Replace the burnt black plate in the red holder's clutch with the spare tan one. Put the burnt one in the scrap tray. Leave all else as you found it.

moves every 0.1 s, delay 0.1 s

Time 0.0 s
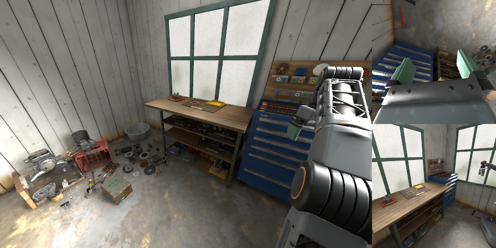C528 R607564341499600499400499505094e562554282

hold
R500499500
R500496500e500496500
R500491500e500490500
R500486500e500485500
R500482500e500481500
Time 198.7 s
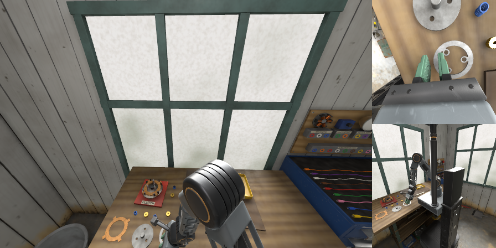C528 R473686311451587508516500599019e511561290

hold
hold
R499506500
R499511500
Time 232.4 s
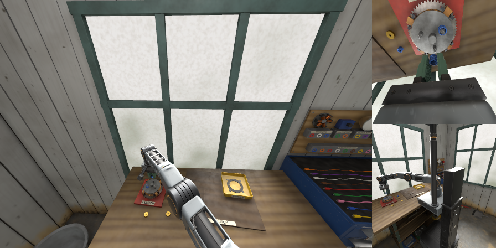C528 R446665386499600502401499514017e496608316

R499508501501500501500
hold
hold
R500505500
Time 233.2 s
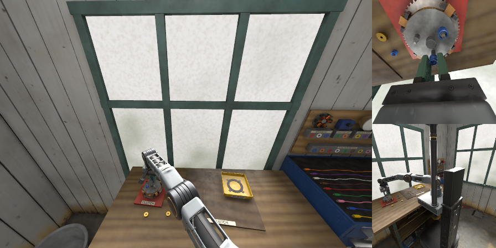C528 R446673387498600503401498513017e495612317

R500513500
hold
hold
hold
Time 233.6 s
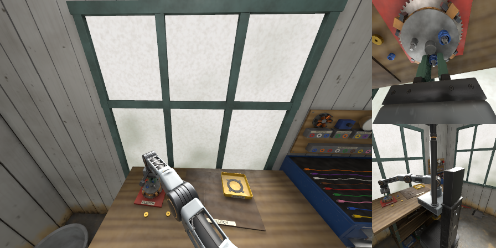C528 R446677387498600503401498513017e495614317

R501501499500500500511
hold
hold
hold
hold
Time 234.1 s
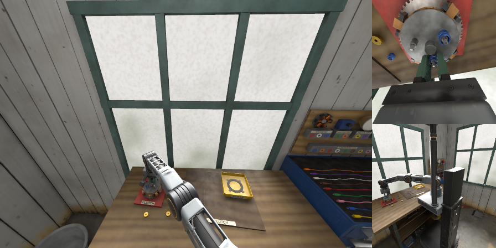C528 R446677387498600503401497513017e495614317

hold
R500499501
hold
R500500500
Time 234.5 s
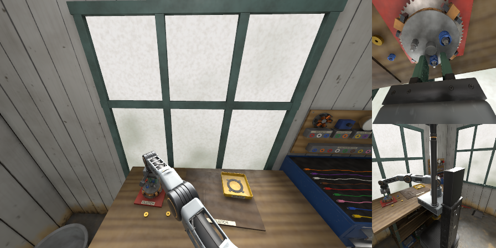C528 R446677387498600503401498513028e495614317

hold
hold
R500493500
R501486500
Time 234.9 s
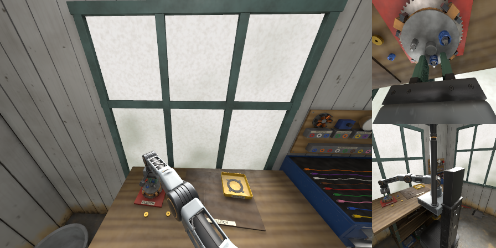C528 R446677387498600503401498513028e495614317

R504478500499498499500
R509477499498496498500
R518484499498492498500
R528496498498488499500
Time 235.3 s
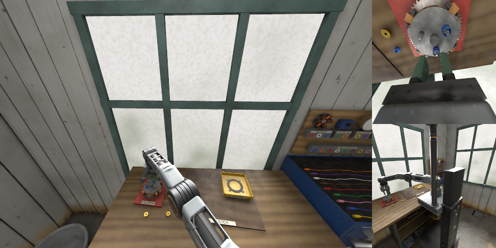C528 R449669387499600501400499509028e496610317

R540507497499483499500
R547515497499479499500
R550520496500478500500
R548525496500479500500
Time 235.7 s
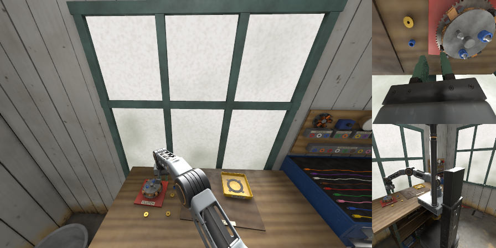C528 R465672386500600500401500483028e503595316

R538529497500484500500
R525530498500489499500
R512525499500494499500
R505517499
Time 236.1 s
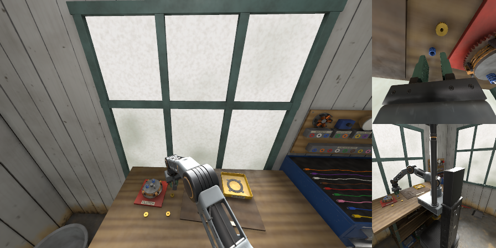C528 R480685384500600500407500462028e510591318

R501508500
hold
R500500500
hold
R500501500
R500505500
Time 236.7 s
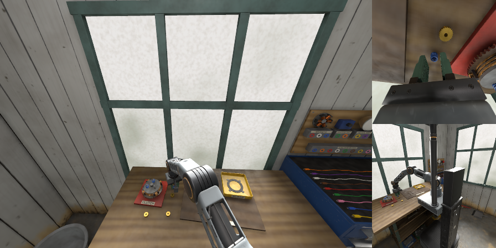C528 R480687384500600500407500462028e510592319

R500509500
R500511500
R500510500
R500506500
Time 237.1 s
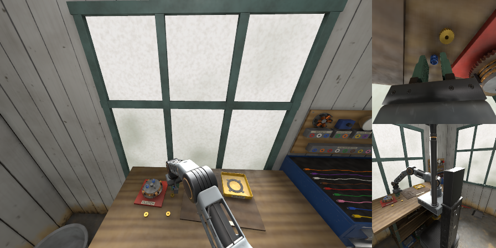C528 R480691384500600500407500462028e510595320

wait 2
R501500500500500500484
hold
R500500500
hold
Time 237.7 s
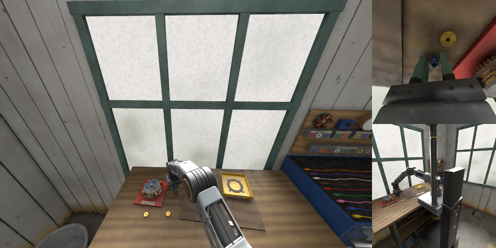C528 R480692384500600500407500462025e510595320

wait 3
R500500500500500500494
hold
hold
R499493499500499500500
R496483498500498500500
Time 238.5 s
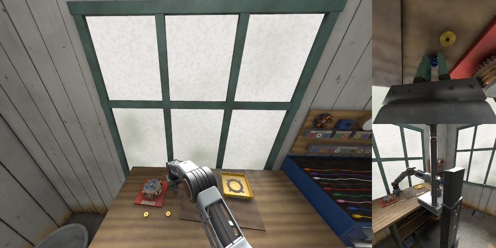C528 R480692384500600500407500462017e509595319

R486471495500492500500
R474463491500486500500
R462460487500481500500
R457460485500478500500
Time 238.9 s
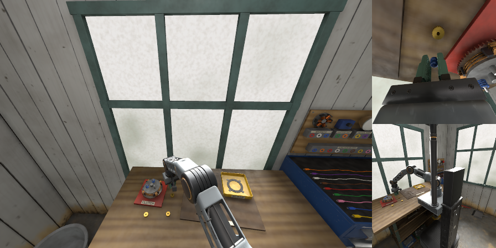C528 R474682382500600500412500452017e508590316

R458463485499478500500
R463468487500480500500
R471482489500485500500
R479496492500489500500
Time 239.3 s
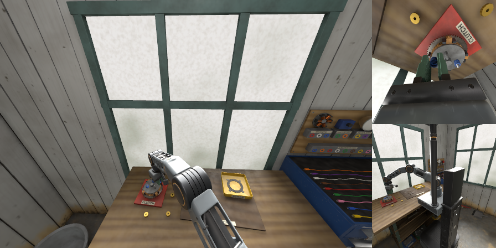C528 R457666376500600500431500428017e502586310

R488509496499494500500
R495513499
R499509500
hold
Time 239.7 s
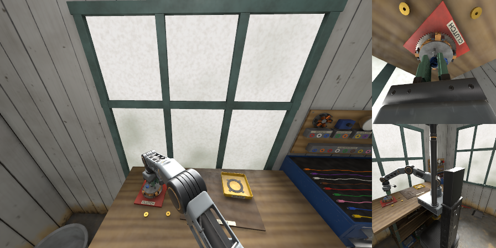C528 R451667374500600500438500421017e498589310

hold
R501505500
R501511500
R500516500
